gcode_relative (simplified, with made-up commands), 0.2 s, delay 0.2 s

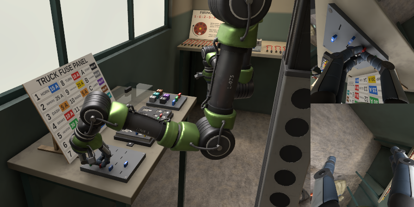R 299 -581 2, 34 -52 -78, 55 -57 61, 126, tips 0 -75 146, 12 74 147, -12 74 147. L 444 319 37, -5 -43 -90, 80 52 -29, 0, tips 0 5 143, 12 -7 146, -12 0 144. Base. Camera 12 938 572, 33 -85 -41, -93 -36 0

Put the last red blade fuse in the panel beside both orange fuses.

T2 G91 G1 X-0.1 Y-2.5 Z15.7 A0.1 B0.0 C-0.5 S0.0
